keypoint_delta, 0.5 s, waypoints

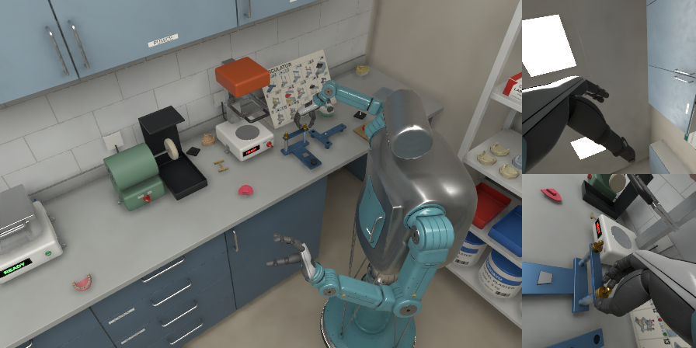R 173 1208 1570, 1 100 0, -100 1 6, 29, tips 16 25 124, 24 69 125, 7 69 125. L 5 995 698, -97 -22 -2, -22 97 -11, 96, tips 15 12 123, 21 -106 124, 4 -106 125. Base. Camera 2232, -2 70 72, 100 3 0

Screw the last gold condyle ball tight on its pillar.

R500500501483501544514501455t500500500i500500500m500500500 L500500500
